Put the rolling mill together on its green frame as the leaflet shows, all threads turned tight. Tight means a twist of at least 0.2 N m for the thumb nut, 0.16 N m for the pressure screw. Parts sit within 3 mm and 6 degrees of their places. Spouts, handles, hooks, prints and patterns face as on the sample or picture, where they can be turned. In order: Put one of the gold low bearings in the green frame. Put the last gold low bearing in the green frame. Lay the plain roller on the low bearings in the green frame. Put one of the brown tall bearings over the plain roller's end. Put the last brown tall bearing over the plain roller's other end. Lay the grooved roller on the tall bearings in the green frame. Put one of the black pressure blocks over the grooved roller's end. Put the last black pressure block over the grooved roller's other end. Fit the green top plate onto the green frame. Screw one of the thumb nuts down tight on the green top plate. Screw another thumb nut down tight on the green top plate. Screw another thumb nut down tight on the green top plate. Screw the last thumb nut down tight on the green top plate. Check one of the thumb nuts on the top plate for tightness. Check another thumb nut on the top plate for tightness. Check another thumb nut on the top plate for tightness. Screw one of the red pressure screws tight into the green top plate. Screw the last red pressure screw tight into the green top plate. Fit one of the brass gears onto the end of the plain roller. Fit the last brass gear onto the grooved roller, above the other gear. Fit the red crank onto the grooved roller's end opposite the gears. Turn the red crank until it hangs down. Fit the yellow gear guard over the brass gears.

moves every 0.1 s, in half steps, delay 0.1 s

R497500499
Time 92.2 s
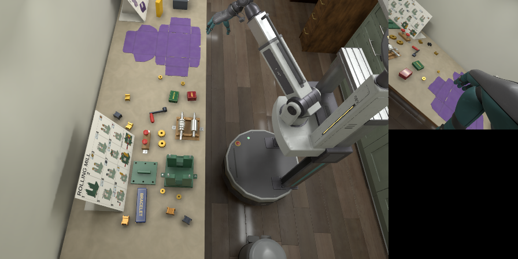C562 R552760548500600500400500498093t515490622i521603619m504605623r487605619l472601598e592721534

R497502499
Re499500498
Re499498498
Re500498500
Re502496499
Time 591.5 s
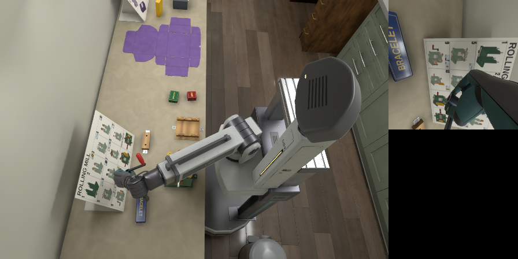C562 R442800353509566575409536479002t516532621i515566622m507532570r492529564l483531556e482756336

R505494463513464489500t502534482l500500501
R505494463516466491500
R505494463516466491500
R505494463516466491500
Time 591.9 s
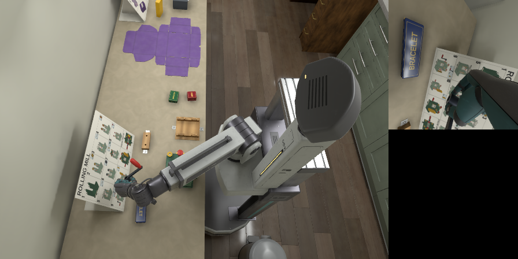C562 R442798345494557582420546462002t515532621i515566622m507532570r492529564l483531556e486756330

R507494464516466492500
R505494465516468492500
R505494465516468492500
R503494465516466492500
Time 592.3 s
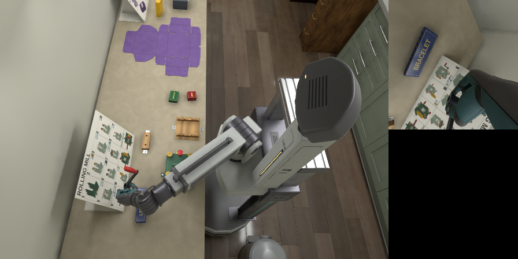C562 R443797337476547585434556450002t514532621i515566622m507532570r492529564l483531556e491756324

R506494467518466492500
R506494467519468494500
R504494467519468494500
R502494468519468494500
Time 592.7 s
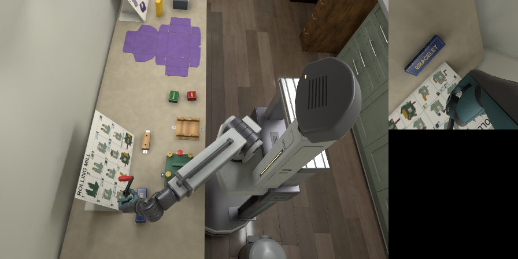C562 R444795329458538582450566444002t514532621i516566622m507532570r492529564l483531556e495756320

R505494469519468494500
R505494469522468495500
R503494470522468495500
R502494468520468496500t507533483
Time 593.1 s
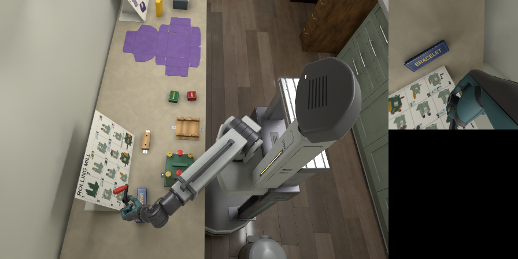C562 R444794321440528575467577445002t512532621i516566622m507532570r492529564l483531556e498757315

R500494468520468496500
R500494466522468497500
R494494464522468497500
R493494458522470497500
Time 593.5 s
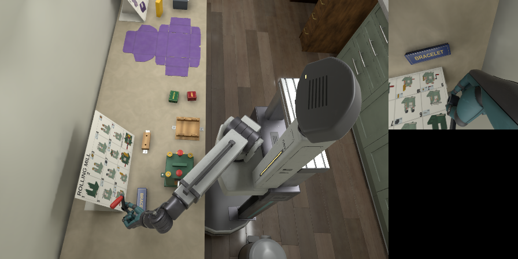C562 R444792313425519563482586452002t512532621i516566622m507532570r492529564l483531556e501757312

R491492459523470499500
R488492458523470499500
R490492457523470499500t508533482
R490492457523470499500
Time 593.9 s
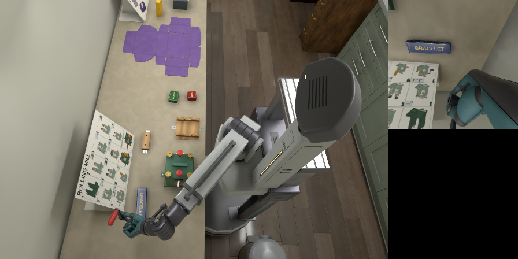C562 R442791304413511547493593464002t512532621i516566622m507532570r492529564l483531556e502758306

R489492459523470499500
R489492459523470501500
R489494461521472501500
R493494471517480501500t509533482i506464484
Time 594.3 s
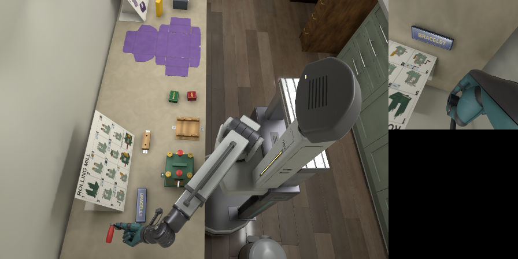C562 R440789293404505528500598481002t512532621i516566622m507532570r492529564l483531556e502758301

R494496481511488501500
R496498493504494501500
R496498499
hold
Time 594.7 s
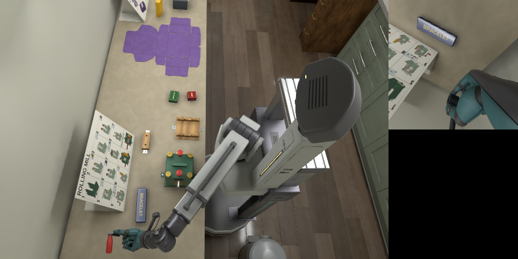C562 R439788288402503519501599490002t513532621i516566622m507532570r492529564l483531556e502759298

hold
R499500503
hold
R499500504
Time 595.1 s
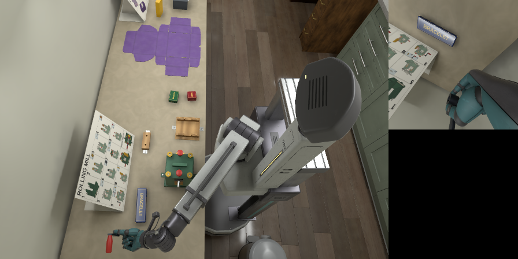C562 R439788288402503518501599490002t514532621i516566622m507532570r492529564l483531556e502759298

Rt509534482i506464485
hold
hold
B498498500
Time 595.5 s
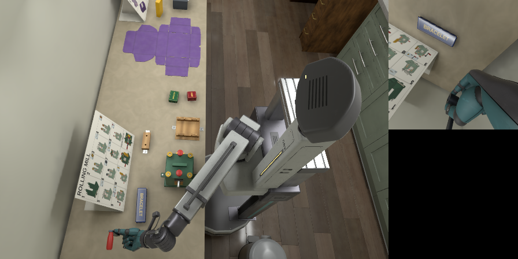C562 R439788288402503518501599490002t517532621i515566622m507532570r492529564l483531556e502759298

B492494500
Rt503533483 B482487500
R502496506 B473480499
B465473499
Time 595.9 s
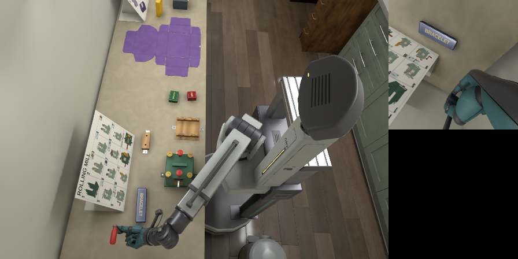C562 R443789292402503519501599490002t518533621i515567622m507532570r492529564l483531556e506759301

B458468499
B453464499
B449462499
B447460500
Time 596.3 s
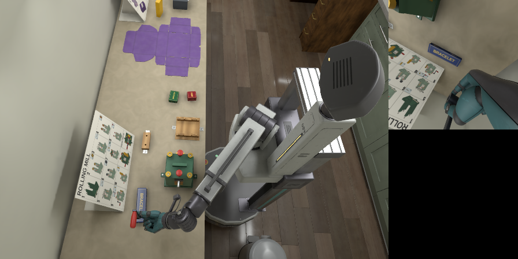C562 R461788307402503519501599490002t517533621i515567622m507532570r492529564l483531556e522759315

B446459500
B448461499
B451463499
B456467499
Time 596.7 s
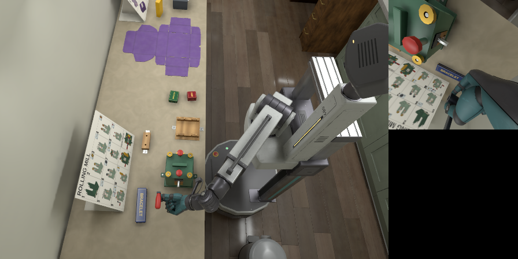C562 R483788325402503519501599490002t518533621i515567622m507532570r492529564l483531556e544759332

Rt502532483i507463484 B463472499
R496500501 B471478500
B480484500
B488491500
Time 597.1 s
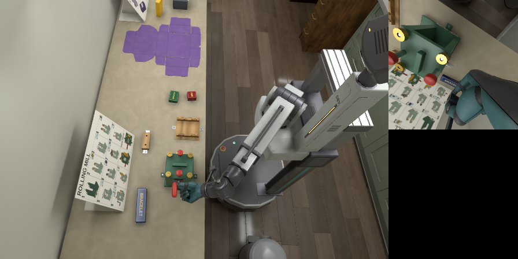C562 R498788336402503519501599490001t516533621i515567622m507532570r492529564l483531556e560759345

hold
hold
hold
hold
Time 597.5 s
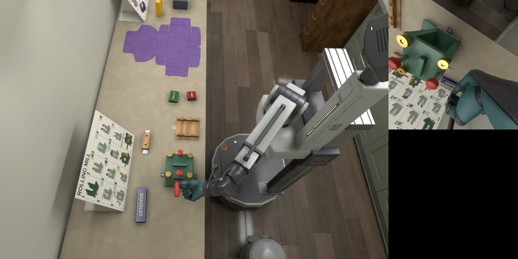C562 R499788337402503519501599490001t514533621i516567622m507532570r492529564l483531556e563759347

hold
R498512501
R496532495
R497556490
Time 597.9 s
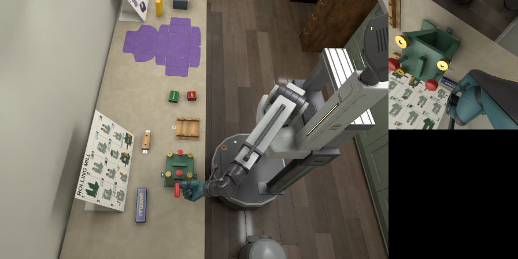C562 R499790337402503519501599490001t514533621i516567623m507532570r492529564l483531556e563760347

R498574488500498500500
R498582492
R497580499497498499500
R498560507
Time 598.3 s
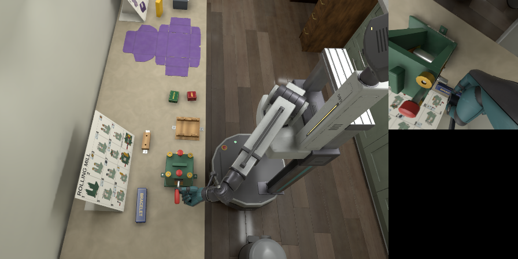C562 R499806335402502518500600490001t514533621i516567623m507532570r492529564l483531556e563772345

R499538511t507532483
R500518506
hold
hold
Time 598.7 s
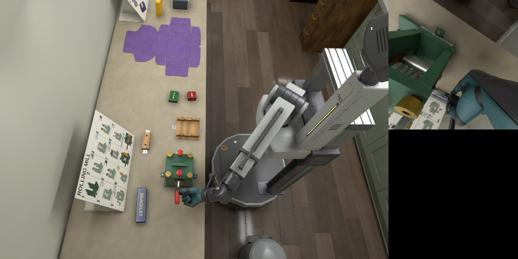C562 R499813336402502518501599489001t514533621i516567623m507532570r492529564l483531556e563779346

R497498503
hold
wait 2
R501498502499502496500
R501496502498506494500
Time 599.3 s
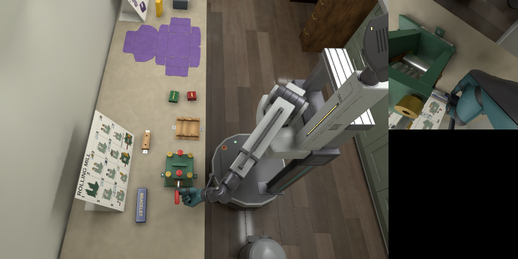C562 R499813336402503518501599489001t514533621i516567623m507532570r492529564l483531556e563779346

R501494504498510492500
R502494508497510490500
R501494510498508492500t508532483
R499496511
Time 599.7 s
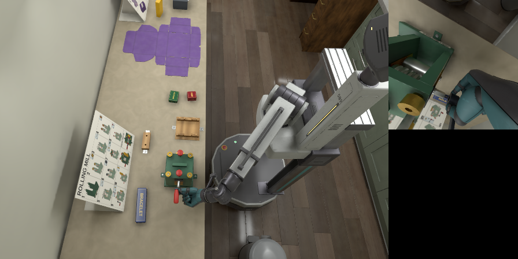C562 R500812337403508523506599488001t514533621i516567623m507532570r492529564l483531556e561776345

hold
R497500505
hold
hold
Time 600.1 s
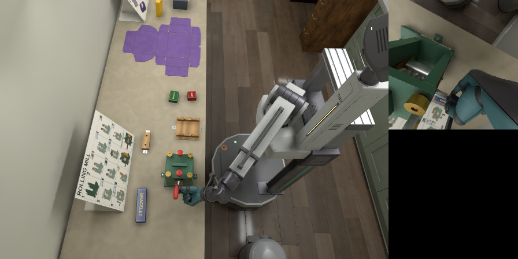C562 R500812338404510525507599487001t517533621i516567622m507532570r492529564l483531556e561776345

hold
R498500501502500499500
R497500497506498498500t504532483
R498498494510496497500
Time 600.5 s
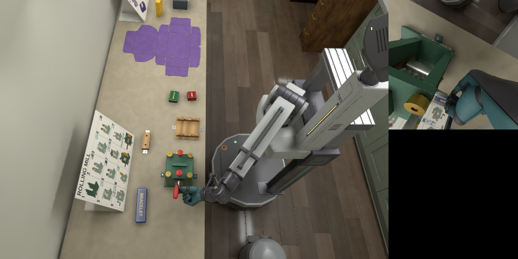C562 R500812338404510525507599488001t517533621i516567622m507532570r492529564l483531556e561776345

R498498494513494496500
R497500499511496496500
R497500503510496497500
R498500507
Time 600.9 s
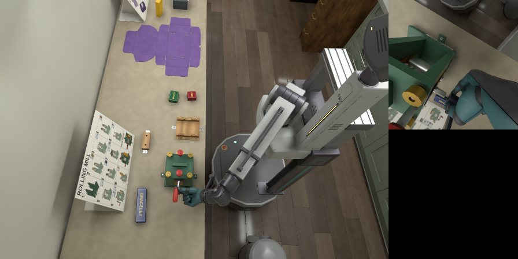C562 R500812337403510523510599497001t517533621i516567622m507532570r492529564l483531556e560776343

R499500509t503532483
hold
hold
hold
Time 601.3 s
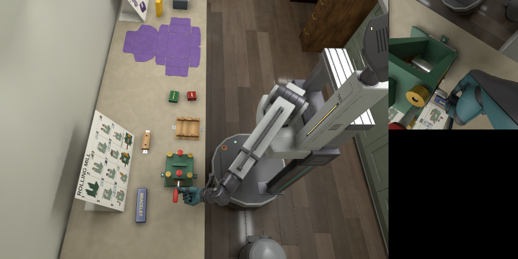C562 R500812338403511522510599499001t516533621i516567622m507532570r492529564l483531556e560776343

hold
hold
R497498505494502502500
R499496509490504501500
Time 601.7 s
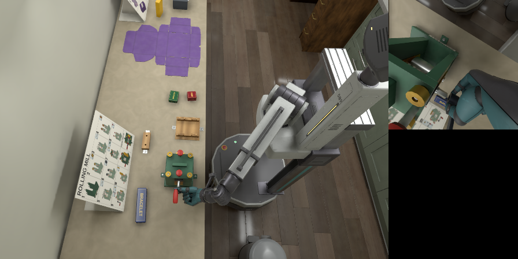C562 R500812338403510522510599498001t515533621i516567622m507532570r492529564l483531556e560776343

R499498509
R499498509
R497500511
R498500513
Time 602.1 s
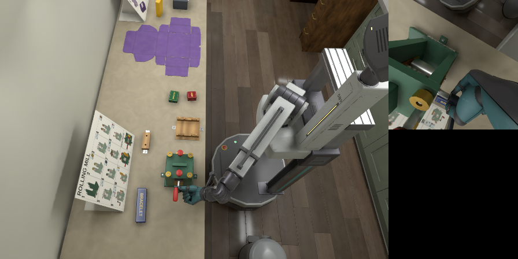C562 R500812339403511523510599494001t515533621i516567622m507532570r492529564l483531556e560775345

R499500515
R499498515
R498498513
R499498509
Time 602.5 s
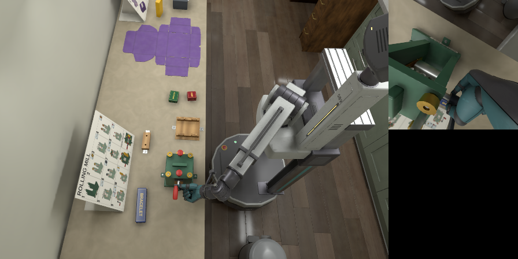C562 R500812342403511523510599494001t514533621i516567623m507532570r492529564l483531556e561775348

R498498507
hold
hold
hold
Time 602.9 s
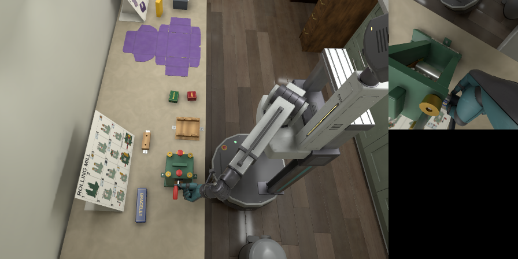C562 R500812343403511523510599494001t513533621i516567623m507532570r492529564l483531556e561775348

R499498504499500503500t507527487i505467487
R498500507500500506500t507524490i505470490
R499500509501500510500t507521491i504472491
R497500511500500513500t507520492i503474492
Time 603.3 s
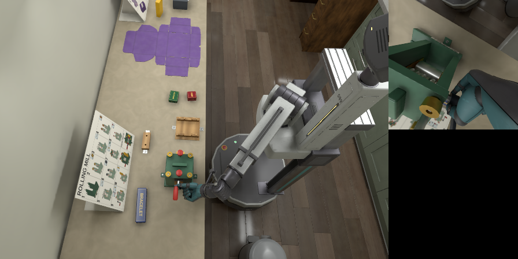C562 R500812343403508523507600494002t513533621i515567623m507532570r492529564l483531556e561776349

R498500513501500515500t506519492i502475492
R499500515501502515500t506517493
R499500511500500513500t507517493i503477493
R499500509501500508500t507517494i503478494
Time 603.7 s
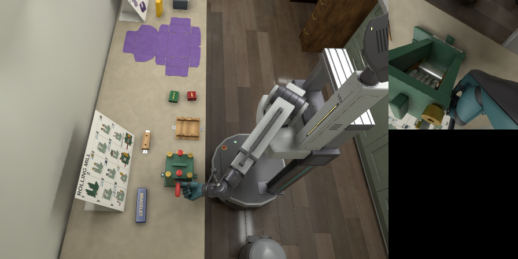C562 R500812345403498523497600495002t514533620i516567623m507532570r492529564l483531556e564780350

Rt506516494
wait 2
Rt503508498i501488498r500500499
R501498504t500500501i499500500r500499500l499500500
Rt500499500i500501500r500500499l500500499
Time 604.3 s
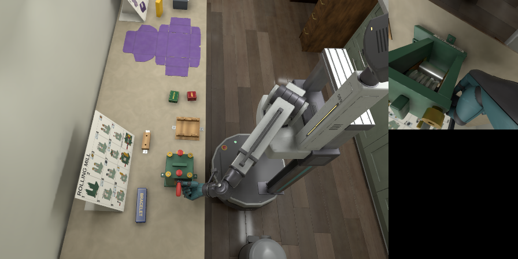C562 R500812345403496523494600495003t515533621i515568623m507532570r492529564l483531556e565781351

R501500504r500501500l501500500
R508500499t500499499i501499500r500501500l501500500
R518500496t500499500i501500500
R528500495t500495500i500504500m500500501r500500501l500500501
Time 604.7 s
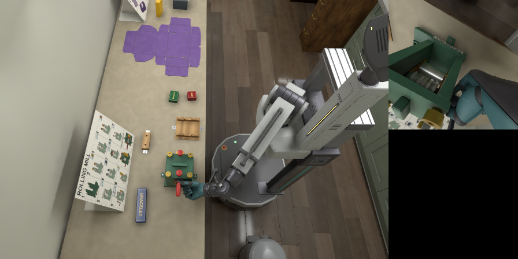C562 R502812345403496523494600495005t515531621i516571623m507532570r492529564l483531556e566781351

R532502496t500491501i499506500m500500503r500501504l500500506
R522502497i499505500m500502510r500501506l500500507
Rt501494501i500501500l500500509
Ri500499500r499500503l500500504
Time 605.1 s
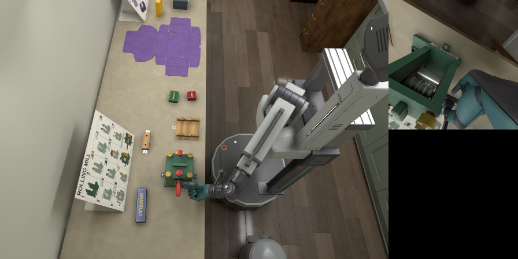C562 R508812344403496523494600495016t514523622i515576623m507533576r492530570l482531562e571781350

Ri500498500m500501503r499501503l500500505
Rm500501503r500501503l500500505
Rm500501503r500501503
Rm499501503r500501503l501501502
